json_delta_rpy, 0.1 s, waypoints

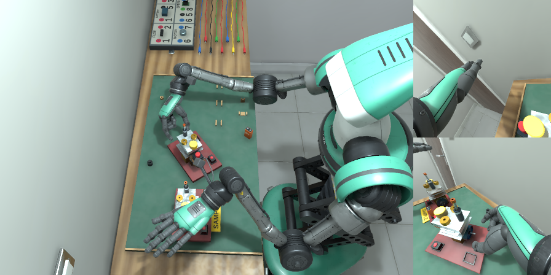R 610 -91 90, -35 52 -78, 83 56 0, 35, tips 15 12 124, 15 81 125, 6 43 74, -10 40 66, -22 39 59. L 585 316 181, 36 30 -88, -67 -57 -47, 29, tips 55 -104 74, 26 -143 97, 4 -153 102, -18 -145 97, -40 -122 85. Base. Camera 485 662 1157, 2 -57 -82, -100 -3 0

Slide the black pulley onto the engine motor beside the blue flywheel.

{"right": {"position": {"x": -8.1, "y": 8.6, "z": -3.0}, "rotation": {"roll": -0.6, "pitch": -0.6, "yaw": 0.5}, "grip": 0.37, "thumb": {"thumb_x": 0.2, "thumb_y": -0.7, "thumb_z": 0.0}, "index": {"index_x": 0.0, "index_y": 0.2, "index_z": 0.0}, "middle": {"middle_x": 0.0, "middle_y": 0.0, "middle_z": 0.1}, "ring": {"ring_x": -0.1, "ring_y": 0.0, "ring_z": -0.5}, "little": {"little_x": 0.2, "little_y": -0.1, "little_z": 0.0}}, "left": {"position": {"x": 0.6, "y": 0.2, "z": 0.6}, "rotation": {"roll": 0.2, "pitch": -0.5, "yaw": 0.1}, "grip": 0.31, "thumb": {"thumb_x": 0.0, "thumb_y": -0.1, "thumb_z": -0.1}, "middle": {"middle_x": 0.2, "middle_y": 0.2, "middle_z": 0.2}}, "base": {"forward": 0.1, "left": 0.1, "turn_left": 0.0}}
